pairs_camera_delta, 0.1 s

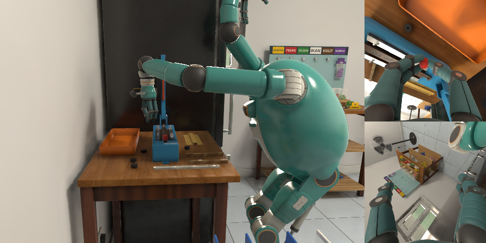R 365 -551 1389, 51 60 61, -72 69 -7, 126, tips 0 -75 146, 12 74 147, -12 74 147. L -146 -12 1223, 2 98 21, -57 -16 81, 6, tips 0 12 145, 12 -11 145, -12 -11 146. Base. Camera 381, 1 -98 -21

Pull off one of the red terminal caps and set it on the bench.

R: position x=+0 y=+0 z=+0 | L: position x=-18 y=+27 z=-13 rotation rx=+0.0 ry=+19.0 rz=+5.4 grip=-6 thumb thumb_x=+0 thumb_y=-12 thumb_z=-5 index index_x=+0 index_y=+8 index_z=-3 middle middle_x=+0 middle_y=+9 middle_z=-4 | base forward=+0 left=+0 turn_left=+0.0
